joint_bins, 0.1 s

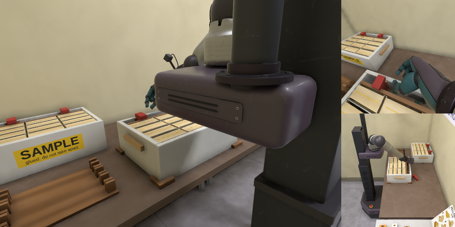R joints 70 67 47 116 54 11 -90, 471 -28 934, -4 63 -78, 100 4 -2, 7, tips 16 31 122, 17 63 123, 6 44 71, -10 40 63, -21 39 57. Torso joints 797. Base. Camera -186 383 1145, 75 -59 -31, -63 -78 -5

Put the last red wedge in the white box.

109 114 111 121 119 134 138 67 128 128 128 128 128 128 128 128 128 128 128 127 128 128 128 128 128 128 128
